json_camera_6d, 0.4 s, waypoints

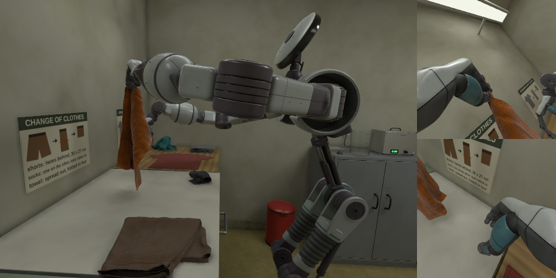R -386 34 1372, 16 98 -14, -96 12 -26, 60, tips 21 18 153, 30 98 155, 6 98 154. L -343 -246 1031, -53 39 75, 29 92 -27, 0, tips 23 -47 154, 31 -65 156, 9 -59 154. Base. Camera 1291, 2 -99 -16
{"right": {"position": [-0.386, 0.034, 1.372], "rotation": [0.241, -0.175, -0.955, -0.956, 0.124, -0.264], "gripper": 0.060, "thumb": [0.021, 0.018, 0.153], "index": [0.030, 0.098, 0.155], "middle": [0.006, 0.098, 0.154]}, "left": {"position": [-0.343, -0.246, 1.031], "rotation": [0.794, -0.072, 0.604, 0.290, 0.918, -0.271], "gripper": 0.000, "thumb": [0.023, -0.047, 0.154], "index": [0.031, -0.065, 0.156], "middle": [0.009, -0.059, 0.154]}, "base": [0.000, 0.000, 0.000]}

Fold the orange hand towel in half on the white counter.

{"right": {"position": [-0.395, 0.029, 1.315], "rotation": [0.282, -0.382, -0.880, -0.931, 0.113, -0.347], "gripper": 0.060, "thumb": [0.021, 0.018, 0.153], "index": [0.030, 0.098, 0.155], "middle": [0.006, 0.098, 0.154]}, "left": {"position": [-0.326, -0.248, 1.007], "rotation": [0.907, -0.037, 0.420, 0.192, 0.923, -0.333], "gripper": 0.000, "thumb": [0.026, -0.085, 0.136], "index": [0.028, -0.036, 0.143], "middle": [0.007, -0.049, 0.148]}, "base": [0.000, 0.000, 0.000]}
